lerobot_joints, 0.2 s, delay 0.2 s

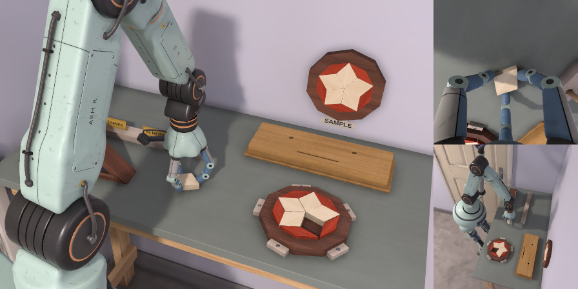R joints -11 8 131 -3 32 0, 322 68 901, 0 1 -100, 98 22 0, 44, tips 0 -30 146, 26 15 146, -26 15 146. Torso joints 235. Base. Camera -283 -524 1621, 62 51 -59, 64 -77 1
{"j1.pos": -11.1, "j2.pos": 7.7, "j3.pos": 130.9, "j4.pos": -2.8, "j5.pos": 32.0, "j6.pos": 0.5, "grip.pos": 31, "thumb_x.pos": 0.0, "thumb_y.pos": -30.4, "thumb_z.pos": 146.1, "index_x.pos": 25.6, "index_y.pos": 15.4, "index_z.pos": 146.0, "middle_x.pos": -26.0, "middle_y.pos": 15.2, "middle_z.pos": 145.9, "t1.pos": 235.3, "forward.pos": 0.0, "left.pos": 0.0, "turn_left.pos": 0.0}

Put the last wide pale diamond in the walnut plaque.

{"j1.pos": -8.6, "j2.pos": 1.5, "j3.pos": 130.6, "j4.pos": -2.2, "j5.pos": 36.5, "j6.pos": -0.9, "grip.pos": 21, "thumb_x.pos": 0.0, "thumb_y.pos": -25.2, "thumb_z.pos": 144.9, "index_x.pos": 20.6, "index_y.pos": 12.2, "index_z.pos": 144.6, "middle_x.pos": -20.7, "middle_y.pos": 12.1, "middle_z.pos": 144.5, "t1.pos": 235.3, "forward.pos": 0.0, "left.pos": -0.1, "turn_left.pos": 0.0}
